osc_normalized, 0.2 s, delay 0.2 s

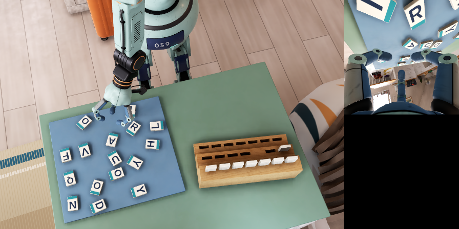R 377 -264 74, 35 -42 -83, 86 -21 47, 46, tips 0 -31 133, 27 15 133, -27 16 133. Base. Camera 939 -200 1291, -39 10 -91, 26 97 0

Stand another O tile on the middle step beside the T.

[-0.086, -0.199, -0.022, -0.072, 0.143, 0.195, 0.35, 0.000, 0.000, 0.000, 0.000, 0.000, 0.000, 0.000, 0.000, 0.000, 0.000, 0.000, 0.000]
